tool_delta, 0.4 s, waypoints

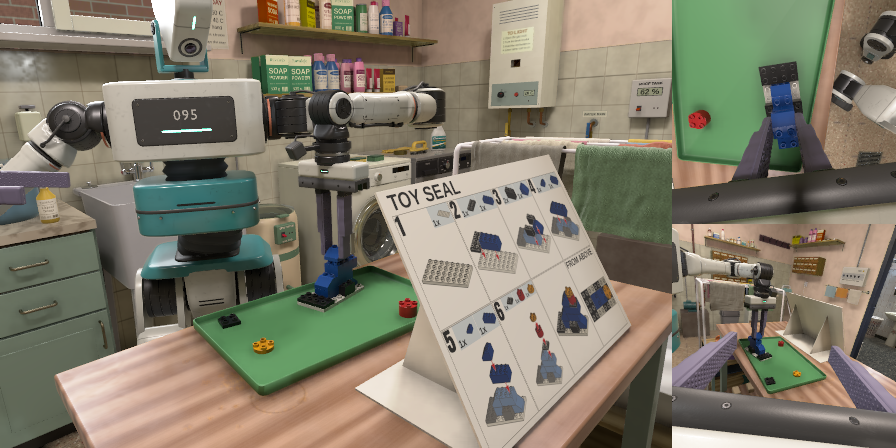R -443 100 667, 99 7 13, 13 0 -99, 128. L -11 264 821, -1 100 0, -79 -1 61, 30. Base. Camera 358, -1 25 97, 100 4 0

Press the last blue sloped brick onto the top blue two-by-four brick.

R500500500 L500500506500500500471 B500500500
